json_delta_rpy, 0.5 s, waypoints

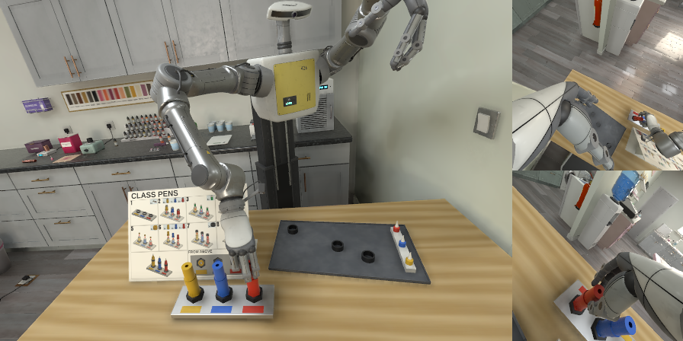R 641 -546 115, 0 0 -100, 95 -32 0, 29, tips 15 28 134, 26 73 135, 6 73 135, -11 43 71. L 693 -204 586, -42 -54 -73, -79 -17 59, 104, tips 9 10 133, 25 -112 135, 6 -113 135, -11 -113 131. Base. Camera 1109 -708 593, -83 38 -40, 46 88 -12

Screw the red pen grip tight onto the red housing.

{"right": {"position": {"x": 0.2, "y": -0.6, "z": -0.4}, "rotation": {"roll": 0.0, "pitch": 0.0, "yaw": 1.9}, "grip": 0.21, "thumb": {"thumb_x": 0.3, "thumb_y": 0.7, "thumb_z": 0.1}, "index": {"index_x": -0.8, "index_y": -3.9, "index_z": 0.3}, "middle": {"middle_x": 0.0, "middle_y": -7.9, "middle_z": 0.0}, "ring": {"ring_x": 0.0, "ring_y": 0.0, "ring_z": 0.1}}, "left": {"position": {"x": 0.1, "y": 0.0, "z": -0.1}}}
